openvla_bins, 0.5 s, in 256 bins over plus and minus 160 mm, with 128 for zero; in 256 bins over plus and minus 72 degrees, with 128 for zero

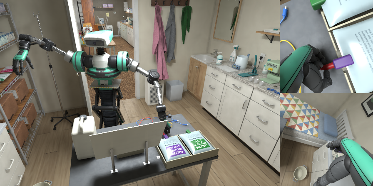R -769 -154 1156, 2 88 47, -9 47 -88, 96, tips 15 -12 123, 21 106 124, 4 106 125, -13 107 122, -28 104 102. L 182 333 1342, -36 93 0, -79 -31 -52, 5, tips 16 -32 105, 18 -60 108, 6 -45 63, -10 -43 56, -22 -42 51. Base. Camera 1754, -2 -89 -46

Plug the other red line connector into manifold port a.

128 128 128 128 128 128 255 128 128 128 128 128 128 128 128 128 128 128 128 128 128 128 128 128 128 128 128 128 41 129 133 129 127 120 128 128 129 136 128 130 134 129 130 132 128 128 128
